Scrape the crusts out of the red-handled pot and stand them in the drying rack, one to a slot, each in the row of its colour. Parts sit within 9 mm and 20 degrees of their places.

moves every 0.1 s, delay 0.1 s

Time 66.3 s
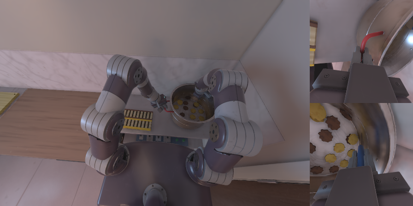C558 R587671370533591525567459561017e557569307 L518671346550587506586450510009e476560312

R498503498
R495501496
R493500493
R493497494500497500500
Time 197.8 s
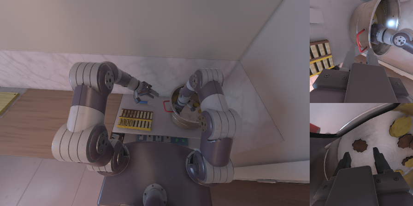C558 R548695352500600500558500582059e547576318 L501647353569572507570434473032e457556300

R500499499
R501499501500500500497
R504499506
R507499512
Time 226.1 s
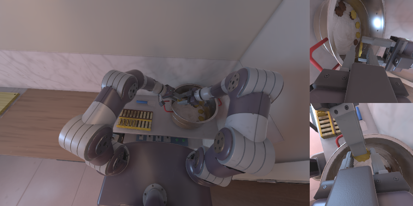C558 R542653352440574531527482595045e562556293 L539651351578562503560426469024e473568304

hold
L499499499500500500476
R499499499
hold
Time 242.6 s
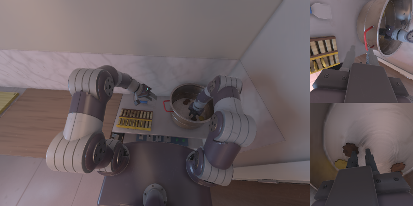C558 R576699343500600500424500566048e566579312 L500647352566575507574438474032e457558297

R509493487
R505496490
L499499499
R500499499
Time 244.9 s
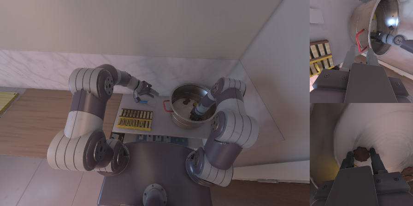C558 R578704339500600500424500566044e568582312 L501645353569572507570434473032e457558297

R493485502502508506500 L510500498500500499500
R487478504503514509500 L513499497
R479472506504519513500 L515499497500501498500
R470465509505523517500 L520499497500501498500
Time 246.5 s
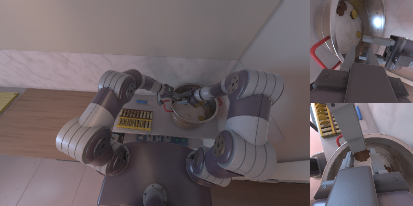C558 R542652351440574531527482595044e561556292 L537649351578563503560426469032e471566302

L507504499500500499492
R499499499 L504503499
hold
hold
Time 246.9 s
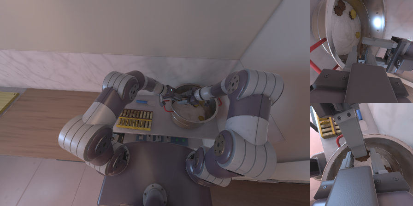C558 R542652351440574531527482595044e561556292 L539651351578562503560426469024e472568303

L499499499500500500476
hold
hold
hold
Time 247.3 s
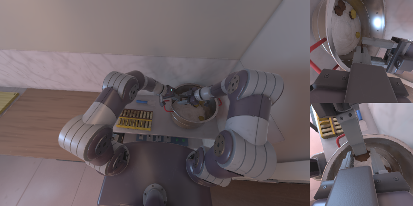C558 R542652351440574531527482595045e561556292 L539651351579562503560426470004e473568303

hold
hold
R499499499500499500510
hold
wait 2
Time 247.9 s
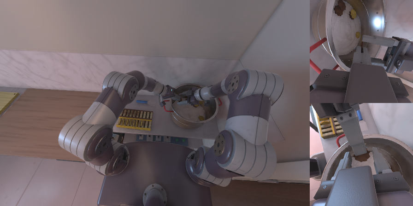C558 R542652351440574531526482595055e561556292 L539651351578562502560426469004e473568303

R503502500498501499500 L494496499500499501500
R508508502496503497500 L485492498500499503500
R515515504492506493500 L472492497499499509500
R522523507488510490500 L459497495496498518500
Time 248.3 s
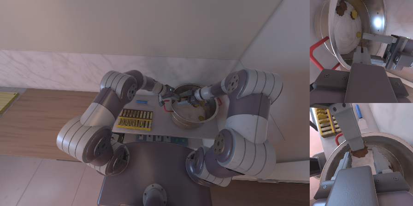C558 R544655352443577529529485595055e562557294 L535649351576565503563428470004e470564301

R529529510485513487500 L447506494495497523500
R533533512484515485500 L439517494496497524500
R535534514485515485500 L436526494497497522500
R536533515487515485500 L436531494497497521500
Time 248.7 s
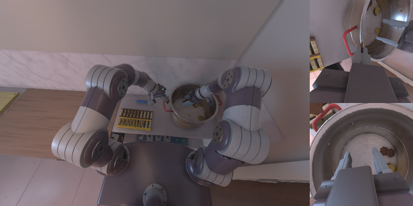C558 R559670358466592517548501588055e565563305 L508655348550587502585452477004e465557299

R537532514488514486500 L437534494497496520500
R537531514490513487500 L438535495498496520500
R536531514492512487500 L441536496498496520500
R533531513493512487500 L445536497499496521500
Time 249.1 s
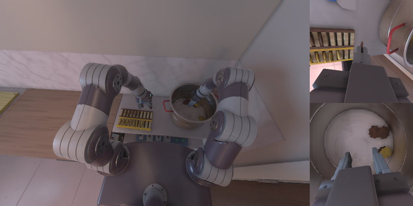C558 R574682363484598507562505578055e568575316 L485668347527596501595474482004e461559304

R526528510495510488500 L456531498499496519500
R516521505496508491500 L473521499500497515500
R508512501498505494500 L487512499500498511500
R503504499
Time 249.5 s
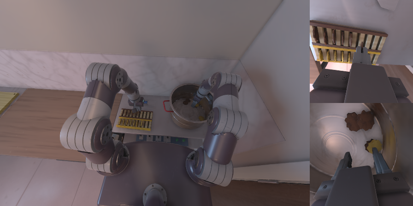C558 R583693366498600500573501569055e569585321 L469680346503600500599497487004e462564309

R500500499
hold
L499500499
hold
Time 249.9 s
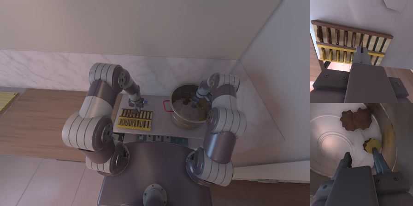C558 R584694367500600500573500568055e569585321 L469680346500600500599500488004e462564309

hold
L499500498
hold
hold
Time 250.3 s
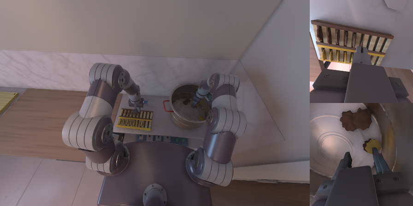C558 R584694367500600500573500568055e569585321 L469680346500600500599500488004e462564309

hold
R502504500500500500460 L500508499
R504509502500500500460 L500517499
R504512502500500500460 L500520499
R503512501500500500487 L499519499
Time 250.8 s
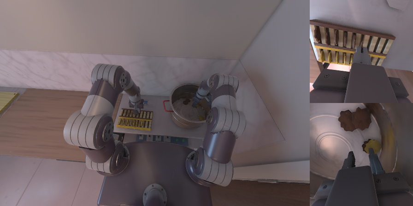C558 R585696368500600500573500568015e570589323 L469685346500600500599500488004e463568313

R501511500 L499517499
R500509499 L499515499500500500510
R499504499 L499509498500500500509
hold
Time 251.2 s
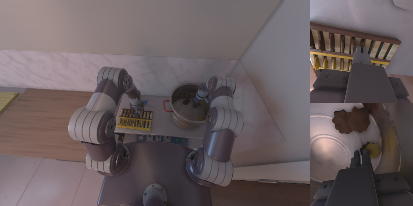C558 R585701368500600500573500568009e570592323 L469693346500600499599500488014e463573316

R499501498
L500499500
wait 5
L500498500
hold
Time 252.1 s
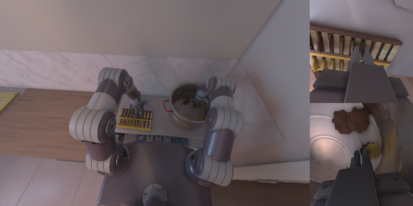C558 R585701368500600500573500568009e570592323 L469693346500600500599500488013e463573316

hold
hold
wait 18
R496501495 L503490500500501498500
R492501492 L506479500501501495500
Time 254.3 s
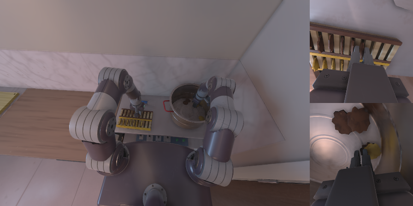C558 R585701368500600500573500568009e570592323 L469691346501600500599499487013e463572315

R489501489 L514469502502502489500
R488501488 L522462504502503483500
R489501489 L529458506502504481500
R491500491 L533457507503504480519
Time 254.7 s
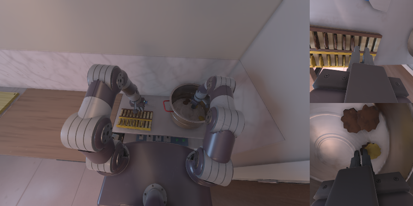C558 R581701364500600501573499568009e568589322 L478676348522597503596478483013e460563307

R494496494 L535455507503503478500
R498491497499500500540 L535454507503503477500
R504490502500500500540 L533454507504504476500
R508493507500500500537 L530455507504503476500
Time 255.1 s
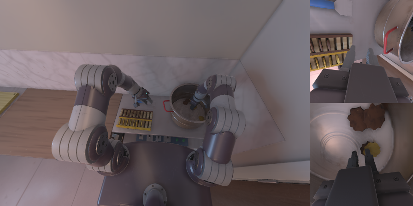C558 R580698363500600500573500568049e567586322 L493657351552585506584450477032e458558300

R510495509 L524464505503502481500
R511495509 L518475503502502486500
R507497505 L510487501501501492500
L503495500
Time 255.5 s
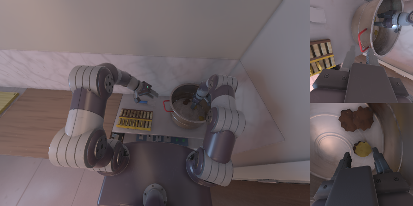C558 R584697367500600500573500568057e569588322 L501646353569572507571435473032e457557298

hold
hold
hold
hold
R500504500
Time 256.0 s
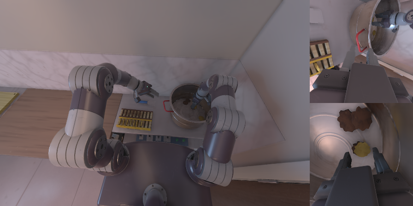C558 R584697367500600500573500568057e569588322 L501646353569572507571434473032e457557298

R500509500
R500511500
R500511500
hold
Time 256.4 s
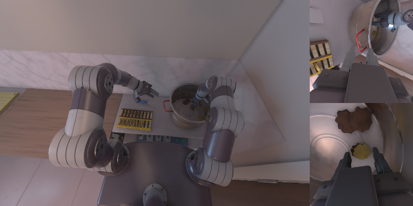C558 R584701367500600500573500568057e569592323 L501646353569572507571434473032e457557298

R499501499
hold
R500499499500500500484
hold
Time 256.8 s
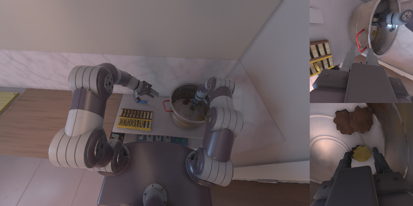C558 R584702367500600500573500568057e569593323 L501646353569572507571434473032e457557298

hold
hold
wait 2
R496490498502498502500 L504499498
R491480496503495505500 L510499498500501499500
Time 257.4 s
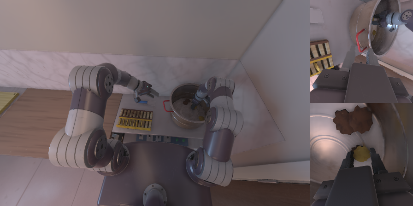C558 R584702367500600500573500568045e569591323 L501646353569572507571434473032e457557298

R482471492505492508500 L513499497
R472466489506489511500 L515500497501501498500
R466462486507488512500 L520500497
R464461484508488513500 L525499497500501497500
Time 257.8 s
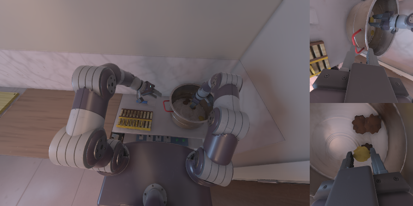C558 R575689364487599508563502578045e568577316 L508646353571570506569433472032e460558299

R463460484509488513500 L528499497500501497500
R463460484510487513500 L530500497500501497500
R463459484512486514500 L531499497500501496500
R464458485513485515500 L531499496500501496500
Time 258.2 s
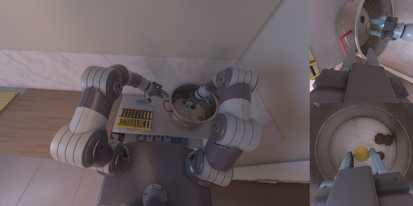C558 R559672358468593518548499588045e564563304 L520646352573568505566430471032e465560300

R465459486515485515500 L528500497501501496500
R467462487516486515500 L524502497501501496500
R473470490514489512500 L519503498500501497500
R481479493510493508500 L516504499500501497500
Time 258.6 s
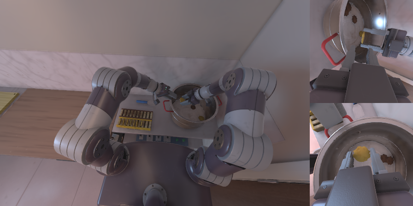C558 R545656353446579529530486594045e562557294 L532647351577564504562427470032e470563302

R490489496505496505500 L513504499
R496495498 L510505499
L509505499
L507505499501500500492
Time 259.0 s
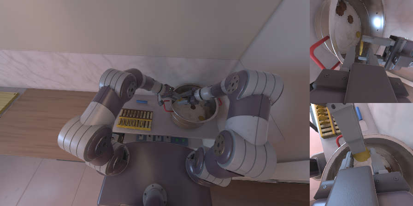C558 R542652351440574531526482595045e561556292 L538649351578562503560426470032e472566303

L503503499
hold
hold
hold
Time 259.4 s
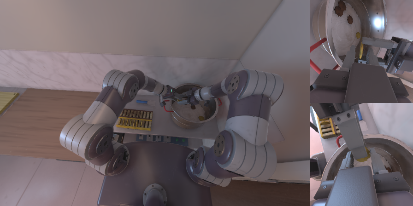C558 R542652351440574531526482595045e561556292 L539650351578562503560426469032e473567303

hold
L500499499500500500476
hold
hold
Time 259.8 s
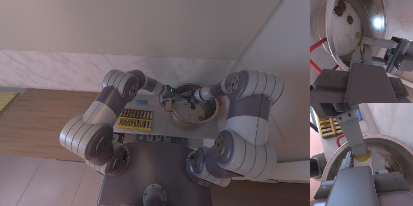C558 R542652352440574532527481594045e561556291 L539650351578562503560426469004e473566303

hold
hold
hold
R499500499499500500510
hold
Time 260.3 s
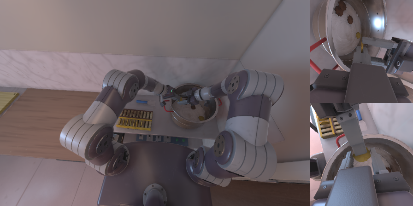C558 R542652351440574532527481594048e561556292 L539651351578562503560426470004e473566304

hold
hold
R503502500499500498503 L494496499500500501500
R509507502496502495500 L486492498499500503500
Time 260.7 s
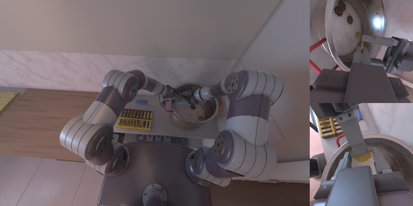C558 R542653352441575531527482595059e561556292 L538650351578563503561427469003e472566303

R516515505492504492500 L475492493498499508500
R522523508489506488500 L463495487497498516500
R527529509488508485500 L453504481496497522500
R531532510488509484500 L446514475496496523500
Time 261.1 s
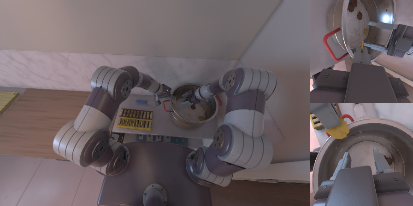C558 R552662355456587523533492594059e563559299 L524649346563577503575439474003e468557297

R534533512488509485500 L444523472496496522500
R534533513489509485500 L445529472496497521500
R534533513491509485500 L447534473497497521500
R534532512492509487500 L448537473498496521500
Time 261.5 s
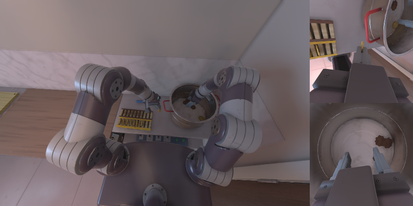C558 R566677360477597511544500590059e565569311 L501661335537593501591464480003e465553293

R533531512493509488500 L451538475498496521500
R530530511494508488500 L456539478498496522500
R524527509495507489500 L467534484498497520500
R517521505496506491500 L481524491499497515500
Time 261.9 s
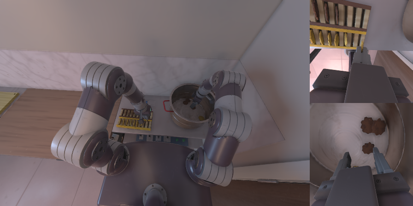C558 R579690365494600502554501584059e568581319 L482677326508600500599492486003e468556300

R509513502497505493500 L491513496500498509500
L497505497
hold
hold
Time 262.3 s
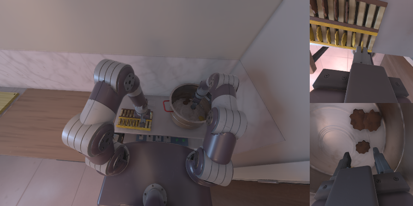C558 R582694366500600500558500582059e567585321 L480680325500600500599500488003e471557303

hold
R501507500 L499508500
R502514501 L499517500
R502516501 L499520500
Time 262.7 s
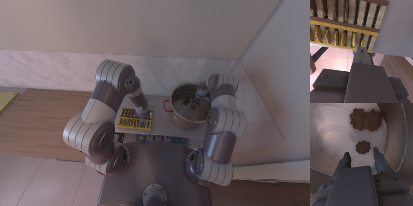C558 R582697366500600500558500582059e568587322 L480684325500600500599500488003e472560306

R501516501 L499519499
R500514500 L499518499
R499510499 L500515499
R499505499 L500508499
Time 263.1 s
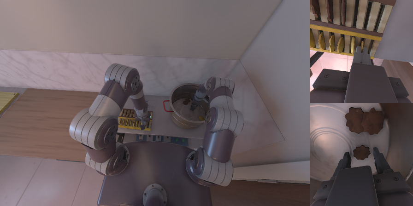C558 R582703366500600500558500582059e568593323 L480692325500600500599500488003e474567310

L499502499
hold
R500500499500500500482 L500499499500500500510
hold
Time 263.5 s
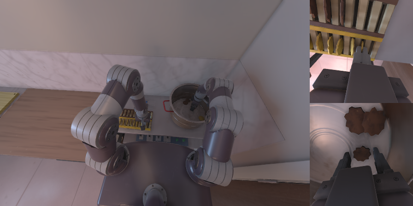C558 R583704366500600500558500582054e568593323 L480693325500600500599500488014e474567311

hold
hold
hold
hold
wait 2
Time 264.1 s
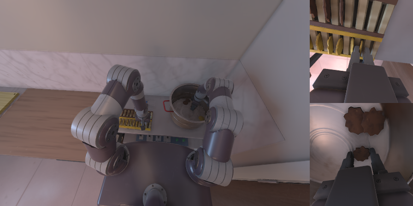C558 R583704366500600500558500582044e569593323 L480693325500600500599500488013e474567310

hold
R498498498 L499498500
R495491497501498503500 L501491501501501498500
R492481497503496505500 L505483502501501495500
R483471493505494509500 L512476504500502490500
R474465490507492512500 L521471508501503485500
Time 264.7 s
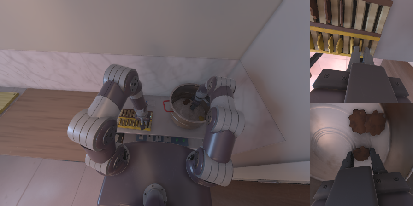C558 R580698365495600503554500584044e568585320 L482688326505600500599495487013e470563304

R468462487508491513500 L530467514502504482500
R466461486508491513500 L537466518501504481519
R465460486508491513500 L541465521501503482500
R465459486509491513500 L543465522502503483500
